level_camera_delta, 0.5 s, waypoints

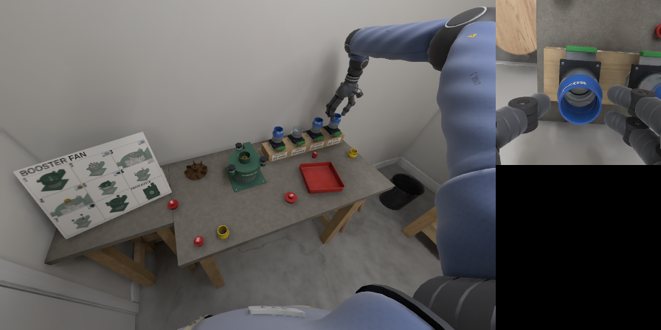R 492 549 903, 0 100 0, -94 0 -35, 59, tips 0 -41 177, 15 40 178, -15 40 178. Base. Camera 1535, 0 73 69, 100 0 0

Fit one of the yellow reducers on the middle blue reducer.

R534481448500500500496t500502500i500499500m500497499 B500501500
